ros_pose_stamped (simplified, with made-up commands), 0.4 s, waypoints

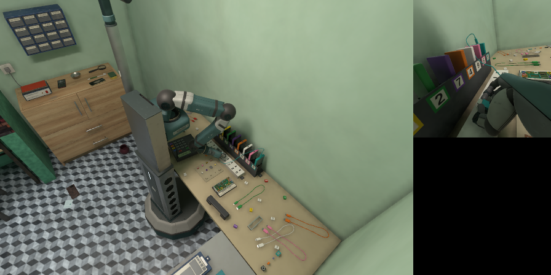R 325 -214 45, 79 -2 -62, -3 -100 0, 2, tips 17 35 105, 18 59 107, 7 45 63. Base. Camera -452 -838 1249, 48 49 -73, 73 -69 1
pose: {position: {x: 0.3245, y: -0.2137, z: 0.0452}, orientation: {x: 0.899, y: -0.013, z: 0.438, w: 0.004}}
gripper: {position: 0.0021}
thumb: {thumb_x: 0.0174, thumb_y: 0.0348, thumb_z: 0.1049}
index: {index_x: 0.0184, index_y: 0.0591, index_z: 0.1069}
middle: {middle_x: 0.0065, middle_y: 0.0446, middle_z: 0.0631}
base: {forward: 0.0000, left: 0.0000, turn_left: 0.000}

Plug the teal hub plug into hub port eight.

pose: {position: {x: 0.3203, y: -0.2166, z: 0.0377}, orientation: {x: 0.955, y: 0.078, z: 0.286, w: -0.012}}
gripper: {position: 0.0000}
thumb: {thumb_x: 0.0193, thumb_y: 0.0494, thumb_z: 0.0971}
index: {index_x: 0.0213, index_y: 0.0452, index_z: 0.0988}
middle: {middle_x: 0.0066, middle_y: 0.0445, middle_z: 0.0631}
base: {forward: 0.0001, left: 0.0000, turn_left: 0.001}
